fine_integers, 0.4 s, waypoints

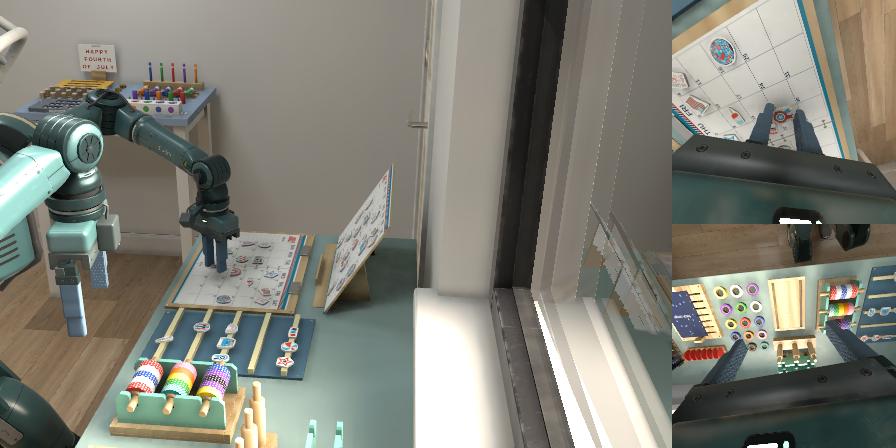R 315 -284 296, 0 0 -100, 0 100 0, 110. L 404 354 25, -1 0 -100, -71 71 0, 29. Base. Camera 576 -1168 795, 5 91 -41, 100 -5 2
31543,-28429,29561,-4,-31415,-7,11000,40422,35397,2464,11996,-28965,-9,2904,0,0,0

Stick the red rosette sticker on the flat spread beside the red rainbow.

31523,-28445,29545,-5,-31414,-1,11000,40461,37501,1746,12077,-29041,-59,2521,-20,31,0
